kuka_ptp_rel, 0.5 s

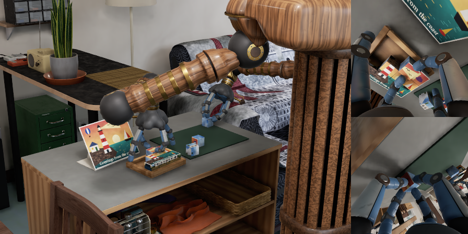R joints 24 61 -72 49 97 -82 -91, 801 -68 46, -19 61 -77, -23 73 64, 19, tips 0 -19 175, 27 0 179, 0 20 175, -27 -1 178. L joints 75 68 -104 117 64 -88 -117, 545 363 52, 0 0 -100, 95 30 0, 33, tips 0 25 163, 115 0 177, 0 -28 163, -116 0 177. Torso joints 425. Base. Camera -1192 1175 857, 84 -44 -33, -47 -88 0

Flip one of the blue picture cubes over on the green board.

R: PTP_REL {A1 0.10, A2 0.40, A3 -0.01, A4 0.63, A5 -0.05, A6 -0.45, A7 2.24}
R: GRIP(13.2)
L: PTP_REL {A1 -0.17, A2 -0.21, A3 -0.25, A4 -0.27, A5 -0.29, A6 0.21, A7 0.03}
L: GRIP(18.4)
L: SET_thumb({thumb_x 0.0, thumb_y 2.2, thumb_z 1.6})
L: SET_middle({middle_x 0.2, middle_y -4.0, middle_z 2.2})
